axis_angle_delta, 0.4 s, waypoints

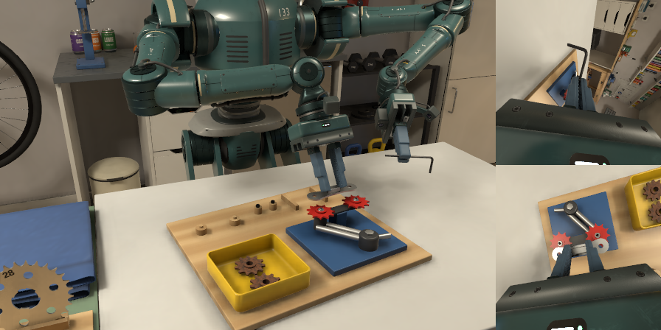R 540 -11 903, 49 7 -87, 14 -99 0, 27. L 515 160 926, 80 -35 -49, 45 -19 87, 3. Base. Camera 1187 -393 1271, -87 29 -41, 32 95 -1

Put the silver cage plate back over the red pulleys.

right position: 2.1 0.3 -0.8; rotation: 0.04 0.03 1.00 0.6; gripper: 1.6
left position: 0.0 0.0 0.0; rotation: -0.19 -0.54 -0.82 0.3; gripper: 0.0
base: 0.0 0.0 0.0
